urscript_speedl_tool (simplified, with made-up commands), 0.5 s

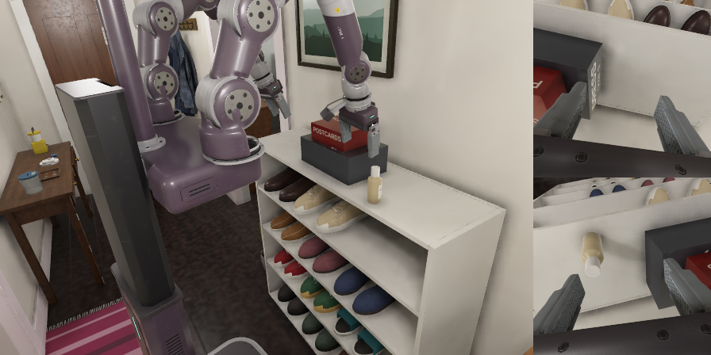R 224 353 881, 12 96 24, -51 -14 85, 93. L 22 348 1248, 37 93 7, -44 10 89, 80. Camera 527, -4 44 90, 100 9 0

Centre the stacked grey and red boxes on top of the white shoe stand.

right: speedl(in_tool([0.004, -0.002, -0.003, 0.01, 0.00, 0.00]), a=5)
right: rq_move(0)
left: speedl(in_tool([0.004, 0.001, -0.003, 0.00, 0.00, 0.01]), a=5)
left: rq_move(0)
